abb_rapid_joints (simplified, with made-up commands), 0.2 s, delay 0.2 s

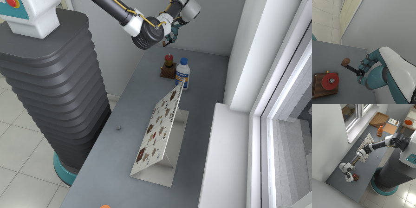R joints 9 44 83 77 -79 -69, 413 -412 184, 0 0 -100, 47 88 0, 14, tips 14 31 125, 23 60 125, 6 60 125, -10 43 56, -22 42 51. Torso joints 457. Base. Camera -620 -699 873, 62 23 -75, 33 -94 -2
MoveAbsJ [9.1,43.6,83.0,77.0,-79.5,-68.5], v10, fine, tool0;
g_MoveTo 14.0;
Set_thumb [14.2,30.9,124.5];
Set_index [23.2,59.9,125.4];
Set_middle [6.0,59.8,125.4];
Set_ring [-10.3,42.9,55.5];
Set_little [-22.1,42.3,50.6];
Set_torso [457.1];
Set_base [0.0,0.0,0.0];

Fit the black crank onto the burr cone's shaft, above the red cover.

MoveAbsJ [6.2,45.5,85.3,78.4,-76.0,-65.3], v60, fine, tool0;
g_MoveTo 0.6;
Set_thumb [15.6,42.2,120.9];
Set_index [22.4,54.2,123.5];
Set_middle [5.7,54.0,123.3];
Set_ring [-10.6,42.3,56.1];
Set_little [-21.7,42.2,50.6];
